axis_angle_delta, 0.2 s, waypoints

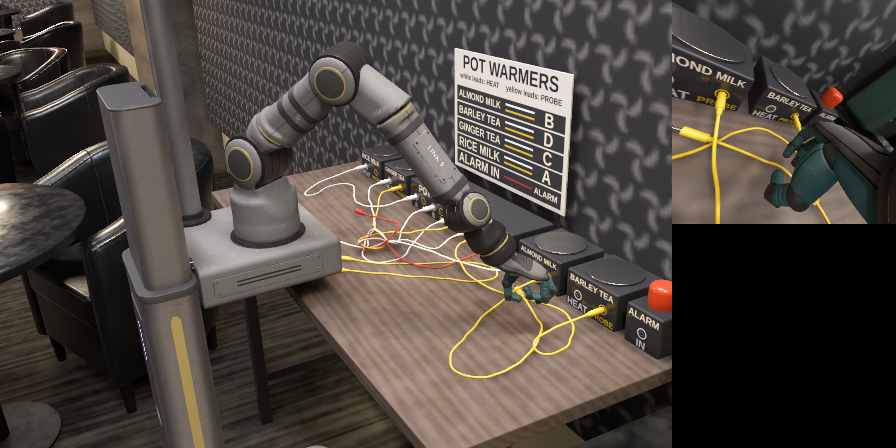R 422 -352 859, 7 8 -99, 76 -66 0, 11, tips 14 23 90, 14 57 92, 6 37 62. Base. Camera -292 -1229 1513, 34 85 -40, 91 -40 -7

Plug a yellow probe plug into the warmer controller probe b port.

position: 1.1 1.5 -3.6; rotation: 0.02 -0.02 1.00 3.0; gripper: 1.1; thumb: -0.1 0.0 0.0; index: 0.0 0.0 0.0; middle: -0.1 0.0 -0.1
base: 0.0 -0.1 0.0
